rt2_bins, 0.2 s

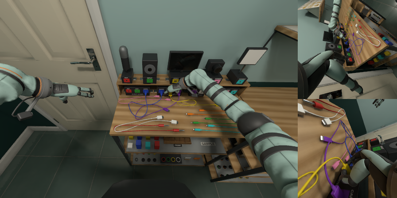R 622 -133 858, 32 4 -95, -2 100 3, 8, tips 16 25 91, 15 53 92, 5 38 53. L 442 288 1026, 41 17 -90, -37 93 0, 81, tips 13 10 103, 18 -89 104, 3 -90 105. Base. Head 0 41. Camera 142 1 1363, 66 0 -75, 0 -100 0

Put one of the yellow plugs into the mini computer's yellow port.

0 130 128 128 128 128 130 255 128 128 128 128 128 128 128 128 128 128 128 128 128 128 128 0 128 128 128 128 128 128 128 128 128 128 128 128 128 128
